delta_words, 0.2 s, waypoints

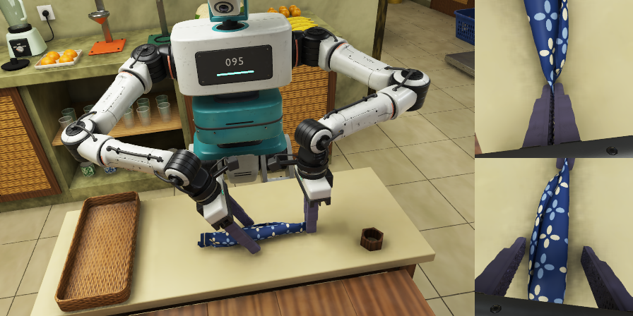R -21 677 674, 50 87 7, 14 0 -99, 77. L 127 680 694, 0 100 0, -14 0 99, 3. Base. Camera 694, -4 55 83, 100 8 0

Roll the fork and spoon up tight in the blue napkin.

R left 1 away 1 tipaway 0 close 8 L right 0 close 3 B500500500
